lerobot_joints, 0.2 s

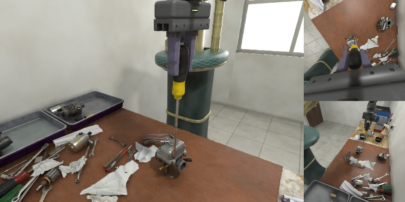R joints -25 48 14 59 -12 75 -43, 592 315 345, 1 -2 -100, 98 -18 1, 33. Torso joints 724. Camera 924 500 437, -71 -57 -41, -61 79 -3
{"j1.pos": -24.8, "j2.pos": 47.7, "j3.pos": 13.7, "j4.pos": 59.3, "j5.pos": -11.7, "j6.pos": 74.6, "j7.pos": -42.5, "grip.pos": 30, "t1.pos": 723.6}

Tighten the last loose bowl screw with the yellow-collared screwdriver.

{"j1.pos": -26.5, "j2.pos": 47.8, "j3.pos": 9.6, "j4.pos": 58.6, "j5.pos": -8.8, "j6.pos": 74.8, "j7.pos": -26.2, "grip.pos": 21, "t1.pos": 723.6}
